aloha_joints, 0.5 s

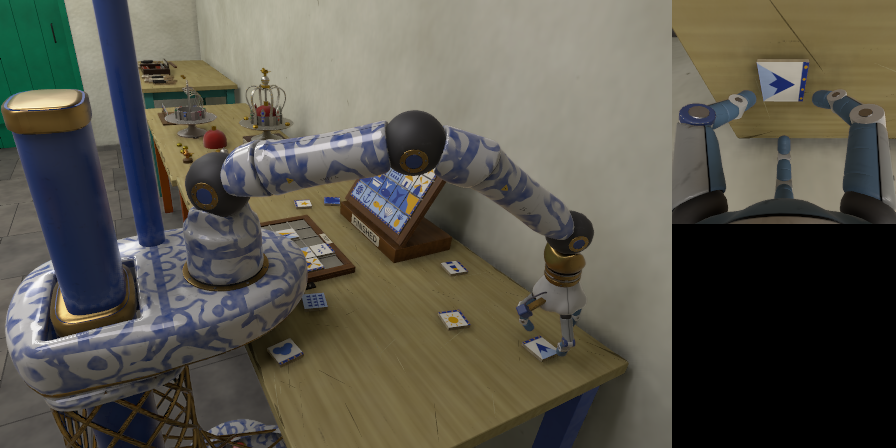R joints 39 66 19 61 -14 44 -85, 645 -298 39, 24 0 -97, 47 88 12, 72, tips 0 -44 147, 38 22 146, -38 22 146. Torso joints 584. Base. Camera -67 -715 626, 39 79 -47, 90 -43 4
[0.683, 1.144, 0.335, 1.064, -0.249, 0.766, -1.476, 0.51, 0.000, -0.044, 0.147, 0.038, 0.022, 0.146, -0.038, 0.022, 0.146, 0.584, 0.000, 0.000, 0.000]

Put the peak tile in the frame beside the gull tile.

[0.672, 1.200, 0.328, 1.013, -0.252, 0.759, -1.475, 0.35, 0.000, -0.032, 0.147, 0.028, 0.016, 0.146, -0.028, 0.016, 0.146, 0.584, 0.000, 0.000, 0.000]
